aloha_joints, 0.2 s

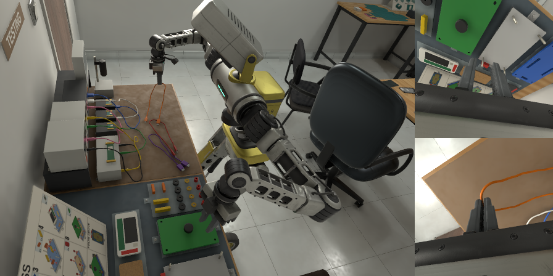R joints 111 102 -111 126 -91 95 -139, 263 -409 94, -8 3 -100, 28 96 1, 3. L joints 119 109 -98 128 -94 98 -147, 294 448 182, 25 7 -97, -26 97 0, 26. Torso joints 366. Base. Camera 523 797 902, -32 -65 -69, -94 30 15
[2.070, 1.899, -1.703, 2.231, -1.634, 1.718, -2.557, 0.24, 1.934, 1.788, -1.944, 2.205, -1.583, 1.662, -2.425, 0.03, 0.366, 0.000, 0.000, 0.000]

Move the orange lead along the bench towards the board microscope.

[2.070, 1.899, -1.704, 2.231, -1.635, 1.717, -2.557, 0.24, 1.884, 1.934, -1.943, 2.180, -1.682, 1.610, -2.522, 0.00, 0.366, 0.000, 0.000, 0.000]
